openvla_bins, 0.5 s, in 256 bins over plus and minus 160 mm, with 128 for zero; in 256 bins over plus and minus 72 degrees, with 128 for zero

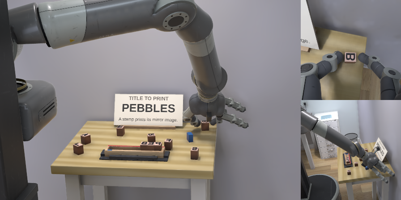R 185 72 1680, 6 50 86, 100 -7 -3, 32, tips 0 -29 176, 30 126 155, 0 26 178, -30 126 155. Camera 587, -3 -96 -29

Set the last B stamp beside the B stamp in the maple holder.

128 128 128 128 128 128 10 128 133 128 128 128 128 128 123 127 128 128 128
